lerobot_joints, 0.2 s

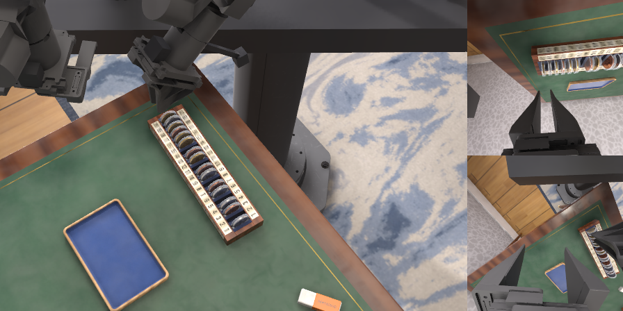R joints -15 6 113 62 91 -7, 292 -368 154, -2 0 -100, 13 99 -1, 75. L joints 66 46 80 10 95 5, 301 -226 76, 35 -59 -73, 86 50 0, 19. Camera 848 -146 858, -49 4 -87, 3 100 3
{"right_j1.pos": -14.6, "right_j2.pos": 5.6, "right_j3.pos": 113.2, "right_j4.pos": 62.3, "right_j5.pos": 90.6, "right_j6.pos": -7.4, "right_grip.pos": 100, "left_j1.pos": 66.4, "left_j2.pos": 46.4, "left_j3.pos": 80.4, "left_j4.pos": 10.1, "left_j5.pos": 94.7, "left_j6.pos": 4.8, "left_grip.pos": 25}

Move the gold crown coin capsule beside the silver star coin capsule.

{"right_j1.pos": -14.6, "right_j2.pos": 5.6, "right_j3.pos": 113.2, "right_j4.pos": 62.3, "right_j5.pos": 90.6, "right_j6.pos": -7.4, "right_grip.pos": 100, "left_j1.pos": 66.4, "left_j2.pos": 43.7, "left_j3.pos": 80.4, "left_j4.pos": 10.8, "left_j5.pos": 94.7, "left_j6.pos": 4.8, "left_grip.pos": 53}
